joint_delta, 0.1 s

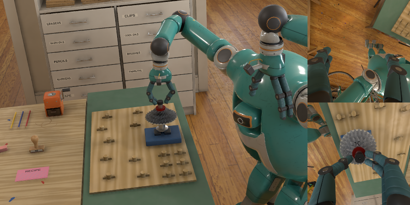R joints 68 107 -34 135 108 -87 80, 337 -328 194, 5 -2 -100, 89 -46 6, 28, tips 0 -23 145, 12 22 147, -12 22 146. L joints 29 137 28 96 -36 112 -56, 302 320 470, 0 0 -100, 0 -100 0, 126, tips 0 75 145, 12 -74 147, -12 -74 147. Torso joints 435. Base. Camera 1024 1226 1092, -34 -81 -47, -90 42 -7

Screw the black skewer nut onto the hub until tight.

R482523505498511532204501t500500500i500499500m500499500 B500500500
